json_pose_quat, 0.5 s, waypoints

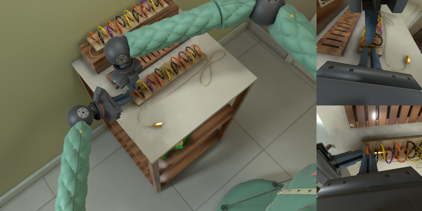R 796 168 64, -17 -2 -99, 10 -99 0, 3. L 790 201 37, -5 -91 -42, -100 6 0, 10. Camera 337 422 1017, 32 -26 -91, -67 -74 -2
{"right": {"position": [0.796, 0.168, 0.064], "rotation": [0.004, 0.995, 0.051, -0.086], "gripper": 0.003}, "left": {"position": [0.790, 0.201, 0.037], "rotation": [0.390, 0.579, -0.613, 0.370], "gripper": 0.010}}

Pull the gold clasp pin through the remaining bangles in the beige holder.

{"right": {"position": [0.797, 0.167, 0.072], "gripper": 0.018}, "left": {"position": [0.791, 0.200, 0.036], "rotation": [0.392, 0.577, -0.614, 0.368]}}
